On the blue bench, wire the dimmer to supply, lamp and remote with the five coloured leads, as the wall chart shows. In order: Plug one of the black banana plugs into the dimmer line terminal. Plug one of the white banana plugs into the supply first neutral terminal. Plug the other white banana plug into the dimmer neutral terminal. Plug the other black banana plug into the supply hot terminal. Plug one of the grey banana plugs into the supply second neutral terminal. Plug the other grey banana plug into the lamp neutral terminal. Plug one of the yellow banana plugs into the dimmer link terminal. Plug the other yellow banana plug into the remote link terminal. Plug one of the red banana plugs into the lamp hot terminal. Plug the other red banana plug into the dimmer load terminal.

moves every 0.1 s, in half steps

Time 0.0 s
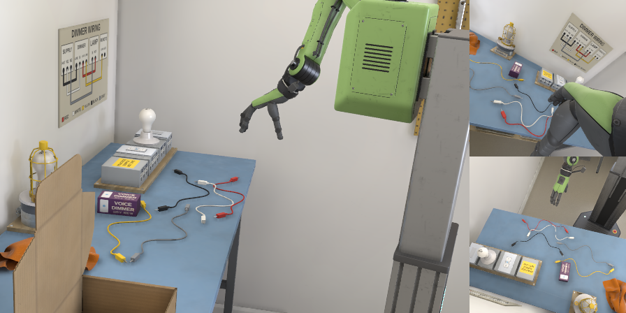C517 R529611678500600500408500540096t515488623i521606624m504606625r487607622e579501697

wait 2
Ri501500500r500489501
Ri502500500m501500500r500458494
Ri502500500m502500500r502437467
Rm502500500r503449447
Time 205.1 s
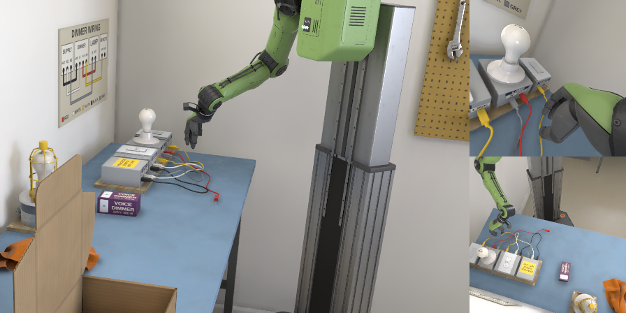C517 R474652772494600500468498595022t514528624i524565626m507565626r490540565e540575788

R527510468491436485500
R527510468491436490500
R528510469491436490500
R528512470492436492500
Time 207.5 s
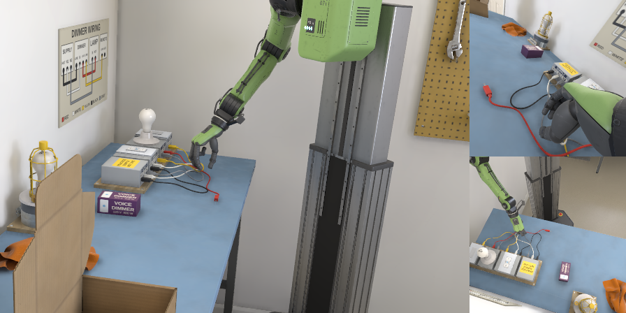C517 R488659732508599489409503458022t514528624i524565626m507565626r490540566e542562793

B500500567
B500500572
B500500576
R501498498 B500500579
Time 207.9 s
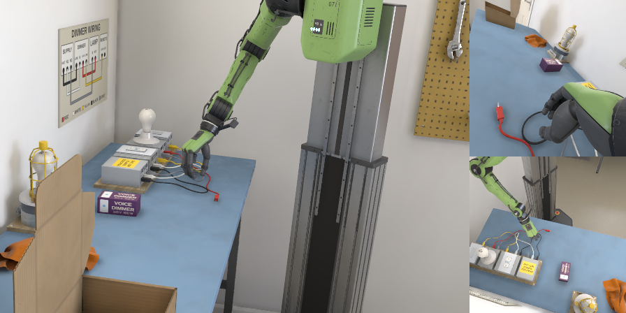C517 R483659710511599492421503439022t514528624i524565626m507565626r490540566e523562782

B500500579
B500500580
B500500578
B500500574
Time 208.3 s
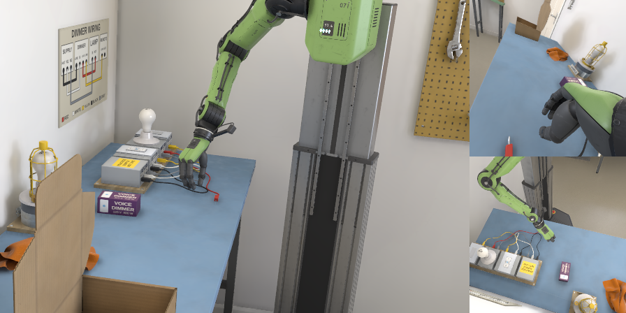C517 R484659686512599494438503422022t514528624i524565626m507565626r490540566e506562765

B500500569
R500500500 B500500564
B500500557
B500500549
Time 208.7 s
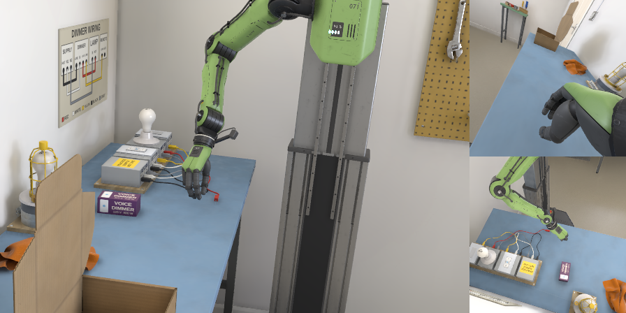C517 R489659667513599497453503412022t514528624i524565626m507565626r490540566e495562748

B500500540
B500500530
R499500502 B500500520
B500500509
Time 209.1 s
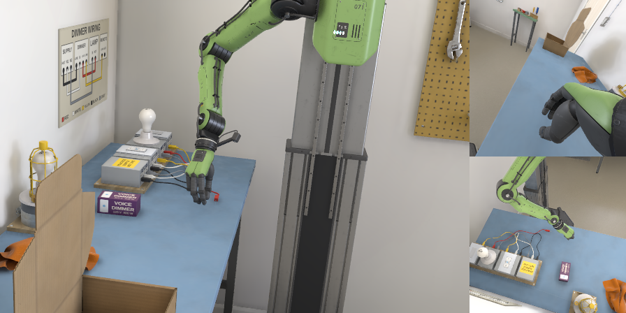C517 R492659660513599498461503408022t514528624i524565626m507565626r490540566e490562739

B504500502
B514500499
B527500500
R499502493 B538500500
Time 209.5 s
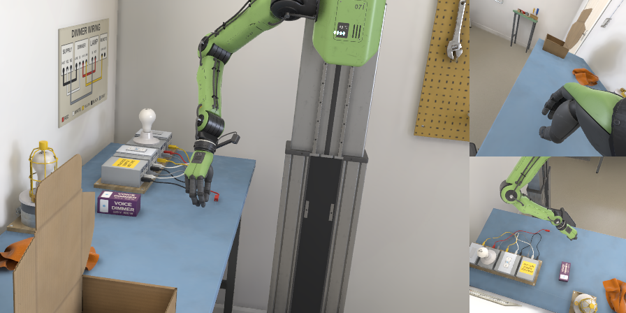C517 R491659653513599497461503408022t514528624i524565626m507565626r490540566e490562733

B548500501
B556500501
B561500501
B563500501
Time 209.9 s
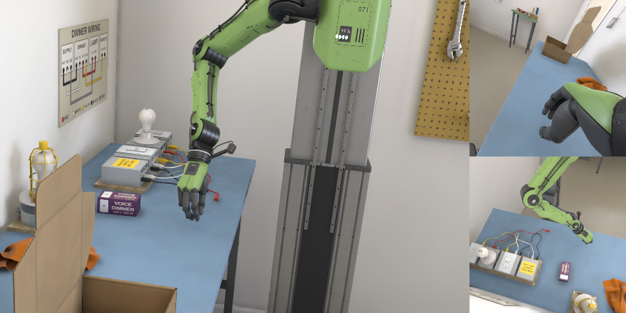C517 R489659630513599498461503408022t514528624i524565626m507565626r490540566e487562709

B563500501
B560500501
B555500501
B548500501
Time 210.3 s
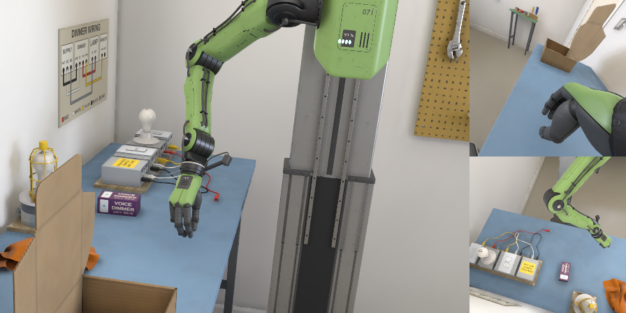C517 R486659601513599498461504408022t514528624i524565626m507565626r490540566e484562683

B537500500
B526500500
B514500500
B504500498
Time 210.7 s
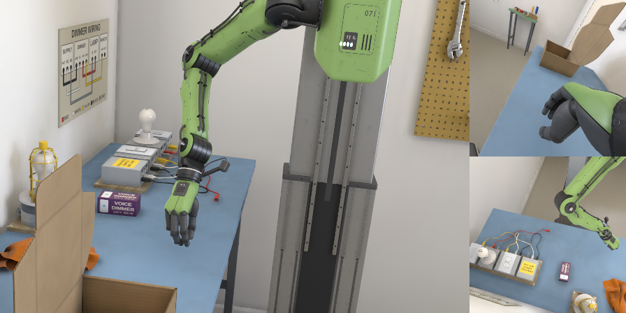C517 R485659591513599498462504408022t514528624i524565626m507565626r490540566e483562670

B500500492
B499500483
B500500474
B500500466
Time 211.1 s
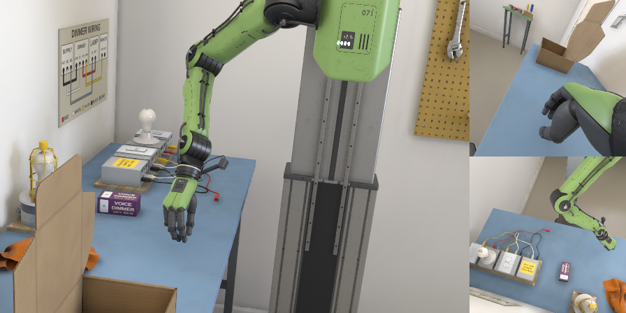C517 R483659597513599497456503410022t514528624i524565626m507565626r490540566e485562675

B500500458
B500500450
R501500503 B500500443
B500500438
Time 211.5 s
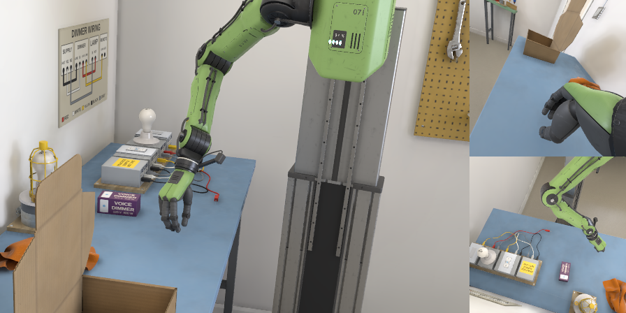C517 R478659612513599495443503418022t514528624i524565626m507565626r490540566e492562688

B500500433
R500500500 B500500428
B500500424
B500500422
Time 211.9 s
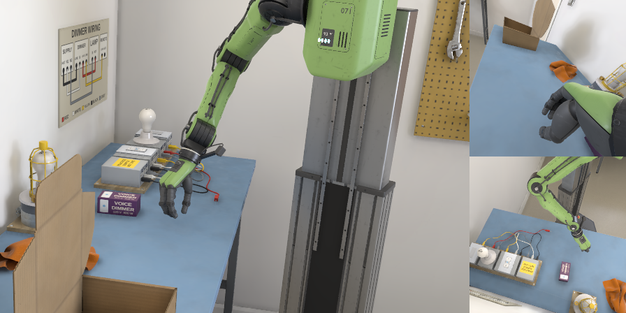C517 R476659635511599493426503433022t514528624i524565626m507565626r490540566e505562705

B500500419
B500500418
B500500418
B500500419
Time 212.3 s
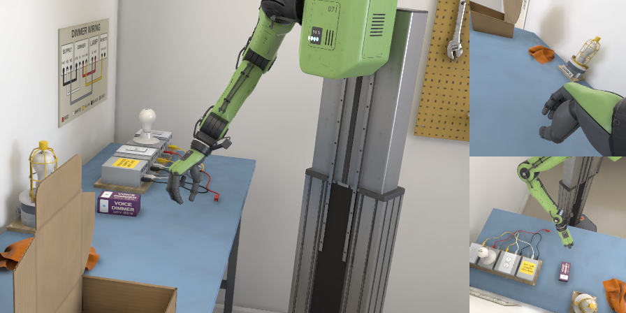C517 R479659660509599490412503453022t514528624i524565626m507565626r490540566e525562720

B500500420
B500500423
B500500428
B500500433
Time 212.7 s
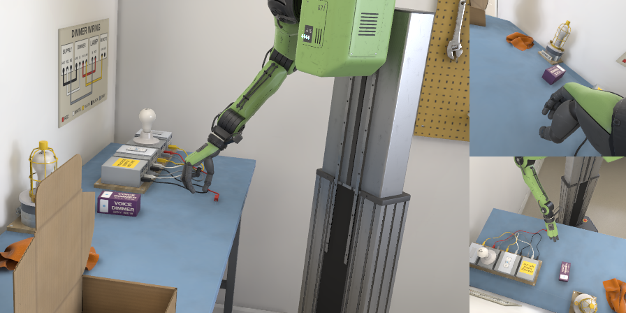C517 R488659681507599488403503474022t514528624i524565626m507565626r490540566e547562730

B500500438
B500500444
B500500452
B500500459
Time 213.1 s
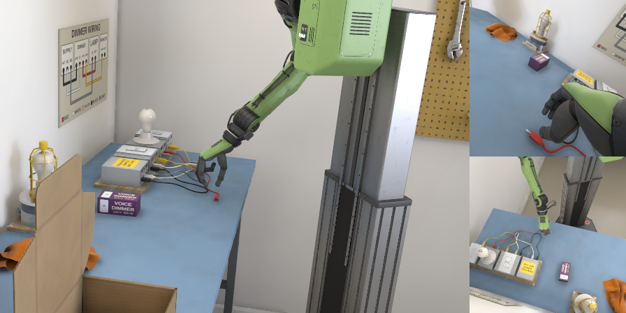C517 R497659695505599487401503490022t514528624i524565626m507565626r490540566e564562734

B500500466
B500500475
B500500484
R499500497 B500500492
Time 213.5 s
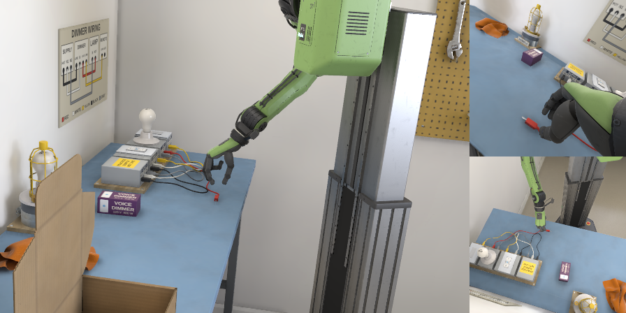C517 R501659701504599487400503497022t514528624i524565626m507565626r490540566e572562735

hold
hold
R501500503
R502500505
R502500505
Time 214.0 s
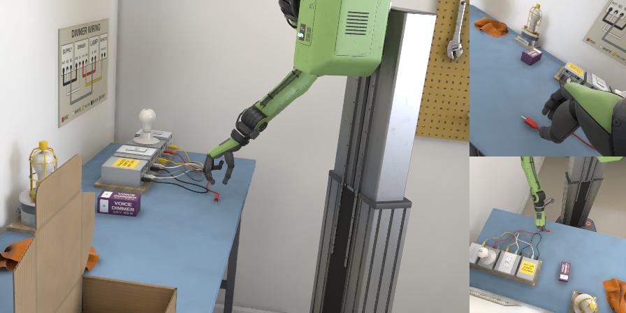C517 R501659701504599487400503497022t514528624i524565626m507565626r490540566e572562735

hold
hold
hold
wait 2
R500506494
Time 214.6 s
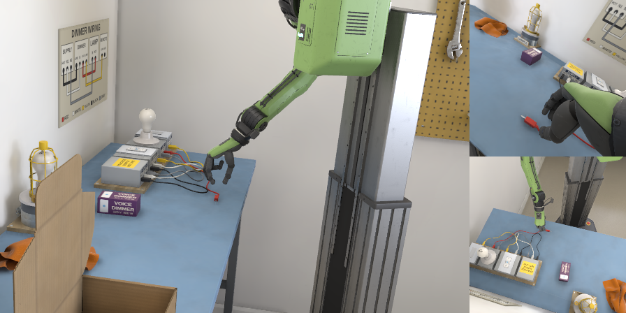C517 R501659701504599487400504497022t514528624i524565626m507565626r490540566e572562735

R499514487501500503500
R496526479503500503500
R494538474502502505500
R496538479
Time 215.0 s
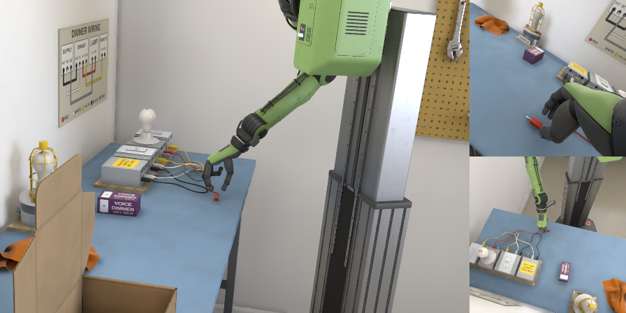C517 R501665697501599488400501498022t514528624i524565626m507565626r490540566e576569727

R499532487501500503500
R500520496502500501500
R500512500
hold
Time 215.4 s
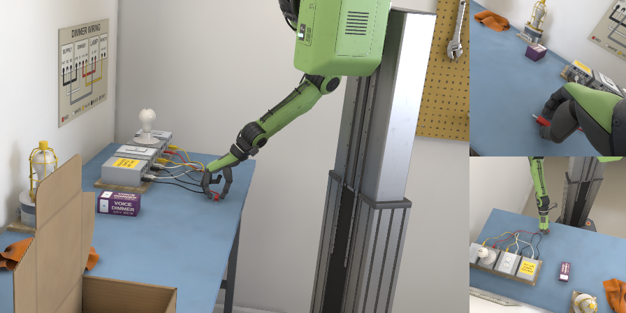C517 R500670696500599489400500498022t514528624i524565626m507565625r490540566e576574722

hold
Rt501503500i500495500m499496500
Rt501504500i500494500m500495500
Ri500494500m500495500
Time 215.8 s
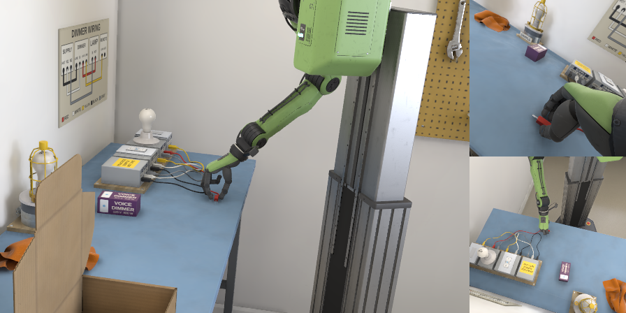C517 R500670696500599489400500498015t515531624i524561626m506561625r490540566e576574722

Rt500503500i500494500m500495500
Rt500503500i500494500m500495500
Rt500503500i499494499m500495500
Rt500499500i499499499m500495500
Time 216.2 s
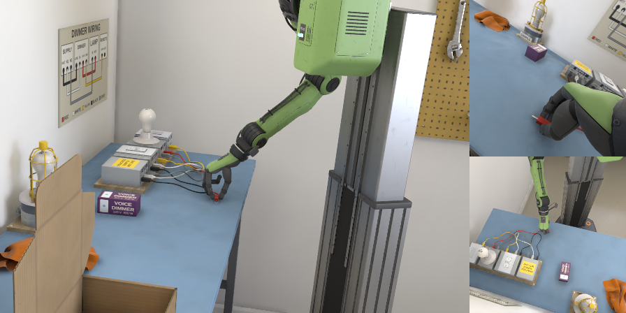C517 R500670696500599489400500498009t515532625i524556626m507556625r490540566e576574722

Rt500506498i499496498m500498499
Rt502517495i498492497m499495497r500500498
Rt503526490i498487496m499491495r500500497
Rt503527489i497487495m499489494
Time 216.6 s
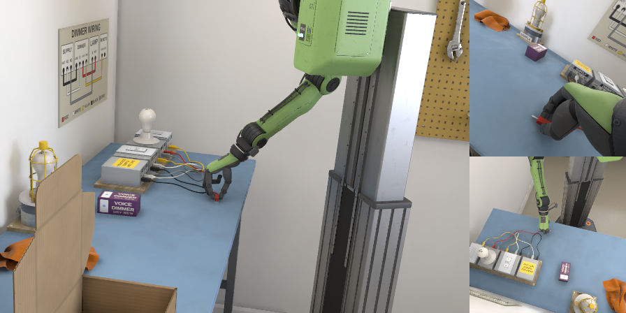C517 R500670696500599489400500498007t515534624i524555625m506556625r490540564e576574722

Ri497486494m499488494r500500497
Rr500500497
hold
Rr500500497
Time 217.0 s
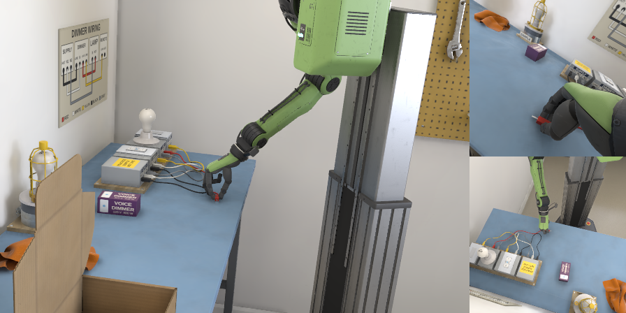C517 R500670696500599489400500499006t515534624i524555625m506556625r490540561e576574722

R500498500
R500490500
R499476502499500497500r500501498
R494454508500504494500
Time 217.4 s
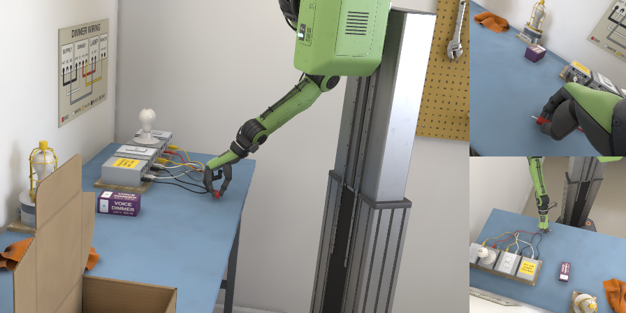C517 R500666696501599489400501499006t514534624i524555625m506556625r490541558e576572724

R486438518500512489500
R473436539504530486500r500501499
R463444558509550484500
R458454565511560489500
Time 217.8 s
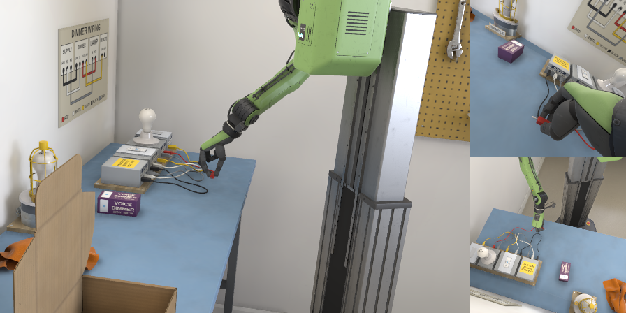C517 R496654704508599491403510521006t514534624i524555625m506556625r490542557e567562737

R460466564510564496500r500501499
R461478562510566502500
R461486562510566506500
R461494562510566508500
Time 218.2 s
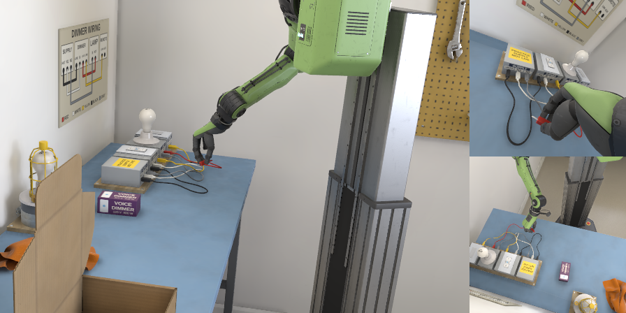C517 R487649720503600495428506569006t514534624i524555625m506556625r490543556e559561739

R462500560509566510500
R462506560509566510500
R464510559511564511500
R465512557510562508500
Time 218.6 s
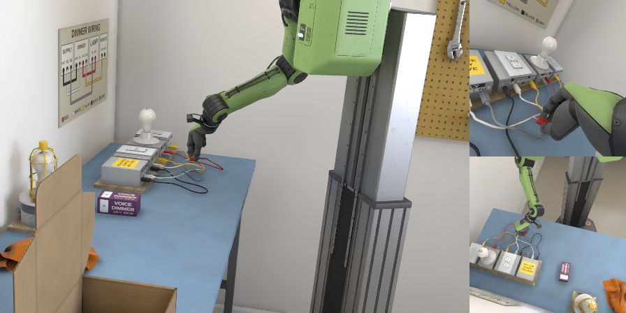C517 R479651733495600502470496595006t514534624i524555625m506556625r490543556e553570733

R466514555510560508500
R471512549508552506500
R477510540507542505500
R484506528505528504500
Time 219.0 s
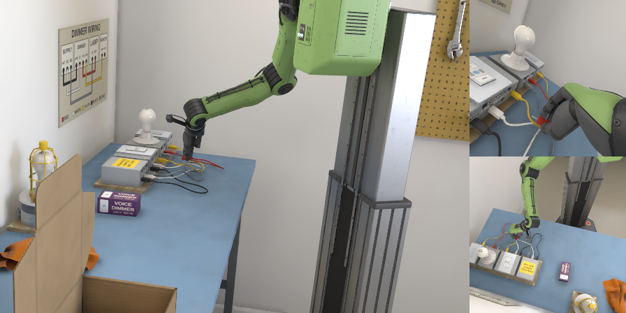C517 R473654743493599510506491599006t514534624i524555625m506556625r490543556e543578725

R491502516504516502500
R499500508
Rt505525490m499487493
hold
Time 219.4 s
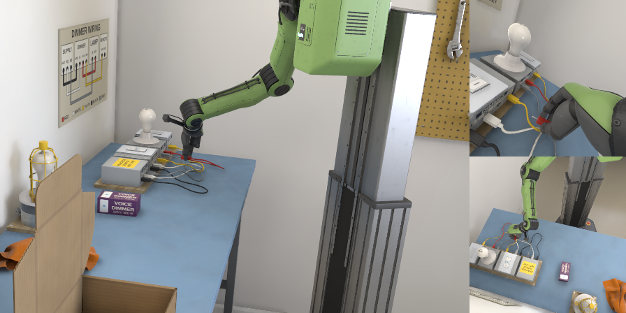C517 R472654744493599511511490599006t515534624i524555625m506556625r490543556e540579724

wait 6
R500498500
hold
hold
hold
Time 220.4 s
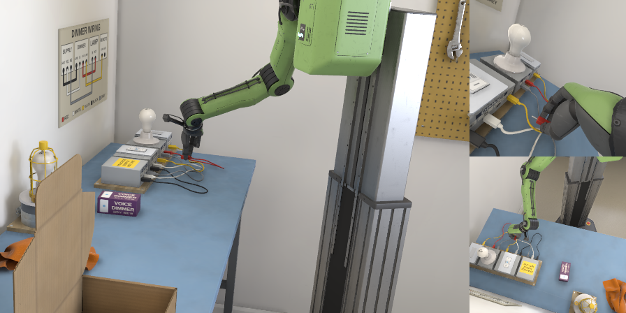C517 R472654745493599511511489599006t515534624i524555625m506556625r490543556e540579724

R489502500499502502500
R477502503
R461504505497504503500
R446506505497504503500
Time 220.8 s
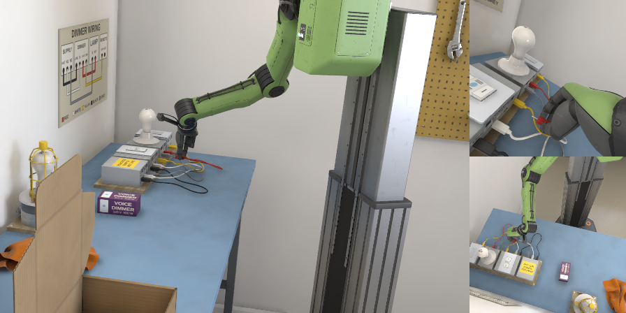C517 R467655745492599510513491599006t515534624i524555625m506556625r490543556e536580722

R439514507494506504500
R442520508491504505500
R465526507492502503500
R485526505495502502500
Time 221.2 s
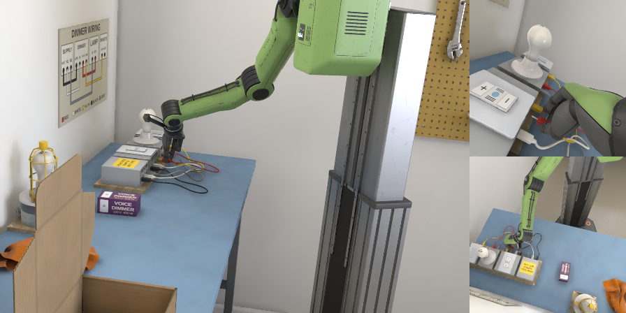C517 R456660747490599505516497599006t515534624i524555625m506556625r490543556e525582716

R493520501495500502500
R491510501
R486504503
R484502502498500499500
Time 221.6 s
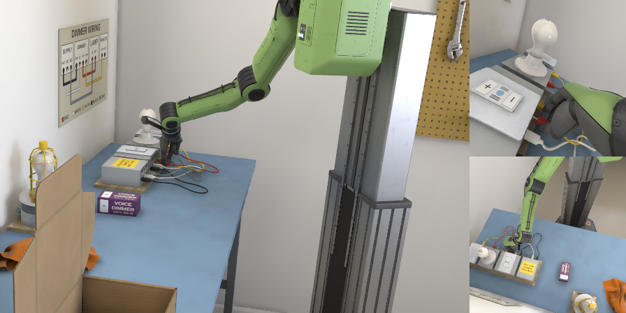C517 R453662747489599503516499599006t515534624i524555625m506556625r490543556e522582714

R487500501
R491498501499500502500
hold
hold
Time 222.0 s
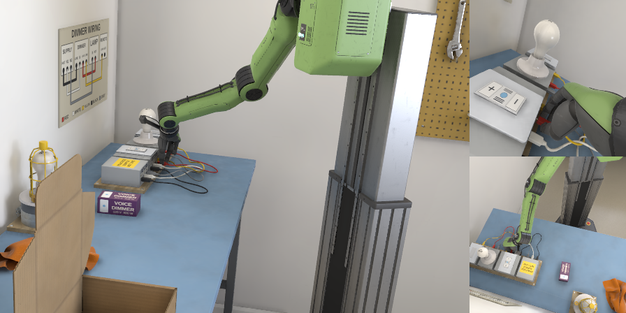C517 R452662747488599502516500599006t515534624i524555625m506556625r490543556e520582713

R494500500
R491500501
R487500499
R483500499497500501500
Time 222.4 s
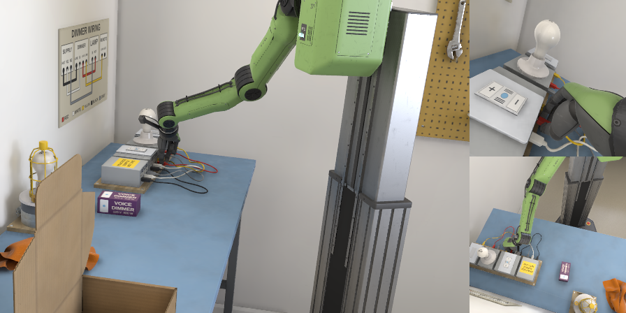C517 R452662747489599502516500599006t515534624i524555625m506556625r490543556e519582712

R478500500
R477500499
R476502501497498501500
R476504501
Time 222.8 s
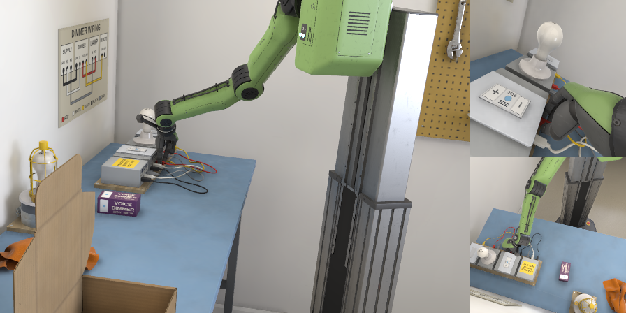C517 R450662748490599501517501599006t513534624i524554625m506555624r490543556e517582711

R477502499
R477502497t505526490i497486495m500489495
hold
R479502498498498504500
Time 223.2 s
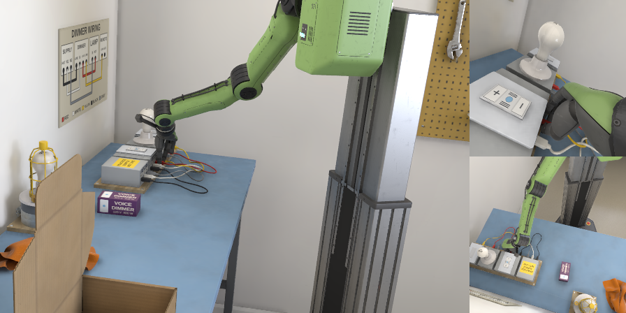C517 R450662748490600501517501599006t513533624i525554626m507555625r490543556e515581711

hold
hold
R484502496
R492500494500498504500
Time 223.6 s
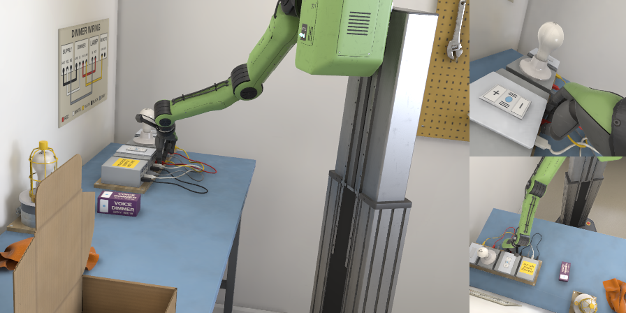C517 R450662748490599501517501599006t514533624i525554626m508555625r490543556e516581711

R496500494
R498500495
R500500496
hold
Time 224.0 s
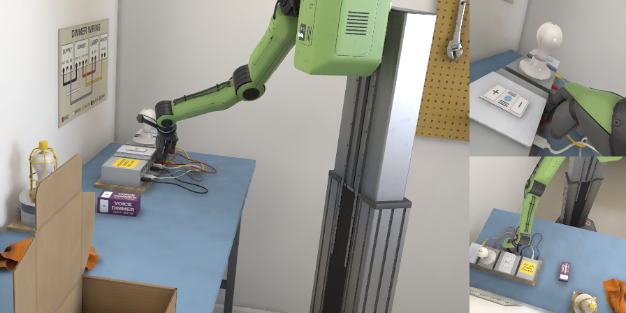C517 R450662748489599502516500599006t515534624i526554626m508555625r490543556e518582712

R497500497500500500500
Rt502526489
Rt501520493i496489496m498491496
Rt500507498i498496499m499497499
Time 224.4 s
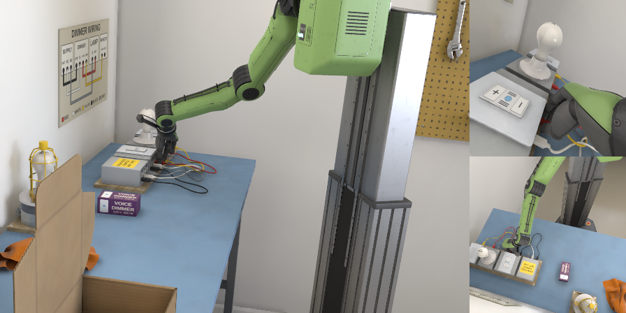C517 R450662748489599502516500599007t514534624i525555626m507556625r490543556e518582712

R499498497t500499500i500501500m500501500
Rt501498500i501502500m501502500
R501498498t500497499i501503499m501503499
Rt500496500i500504500m501504500
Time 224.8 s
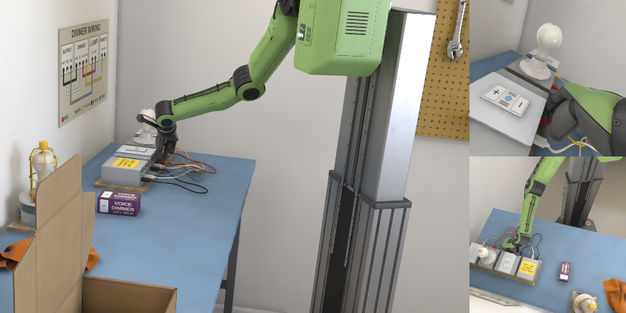C517 R450662747489599502516500599012t515531624i526558626m508559625r490543556e518582712

R501496498t500497500i500507499m499505500r500498504
R504490500502500501500t500501500i498505499r500499505
R512482503504502500500t500499500i498505499m498505500r500499506
R531468498509502499500t500496500i498506500m499507500r500499506
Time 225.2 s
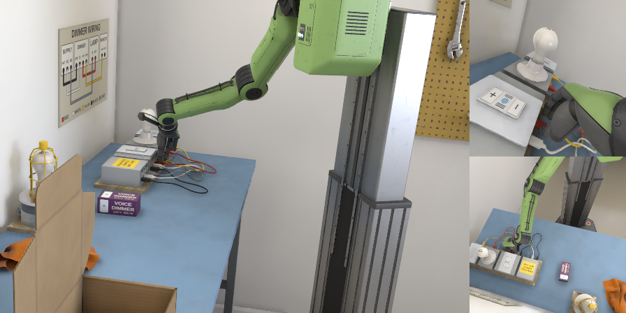C517 R452658748489599505517497598020t515529624i524564625m507564625r490541561e520582714

R553452492513500501500r500499505
R565432490517500501500m500503500
R565416490519500501500
R542412492519500501500
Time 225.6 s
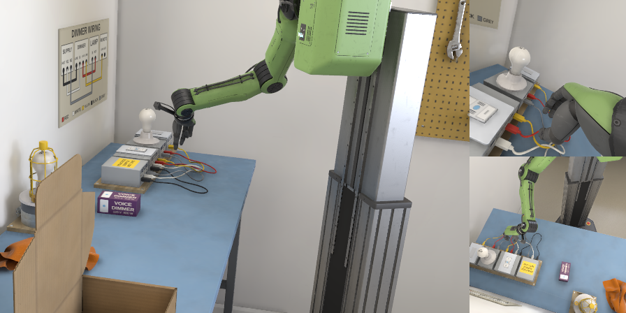C517 R465643746487598518517485597028t514525624i524569625m506569625r490541565e535577725

R516420494515500500500
R502442496512500498500
R498464499507500499500
R500484500
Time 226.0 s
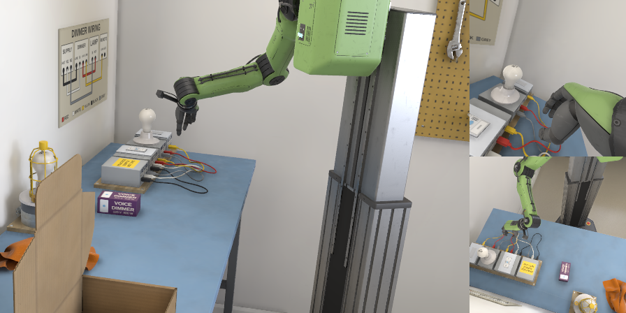C517 R466631746488596525517477596028t514525624i524569625m506569625r490541565e536572730

hold
R500498500
hold
hold
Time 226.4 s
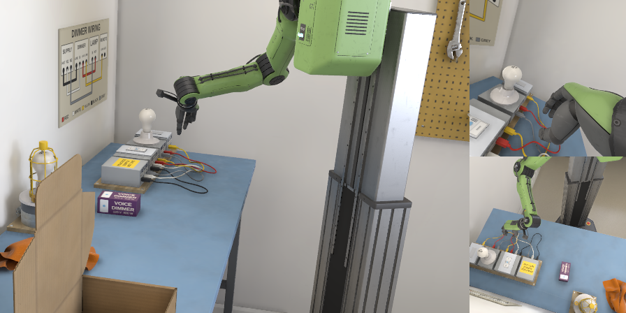C517 R466631746488596525517477596028t514525624i524569625m506569625r490541565e536572731

R500500500
hold
hold
hold
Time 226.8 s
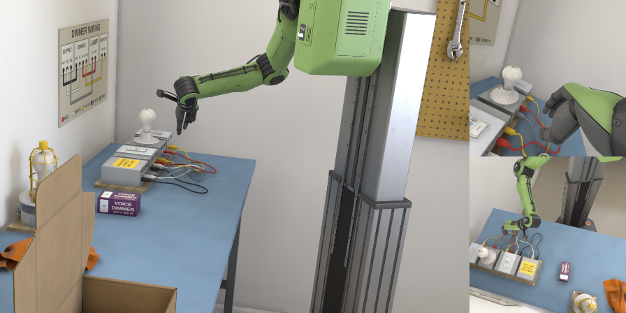C517 R466631746488596525517477596028t514525624i524569625m506569625r490541565e536572731

hold
hold
hold
hold
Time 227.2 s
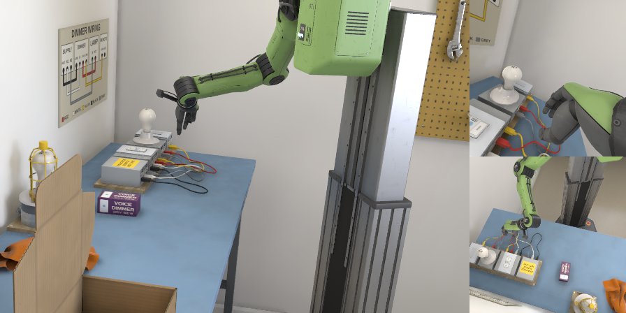C517 R466631746488596525517477596028t514525624i524569625m506569625r490541565e536572731

done
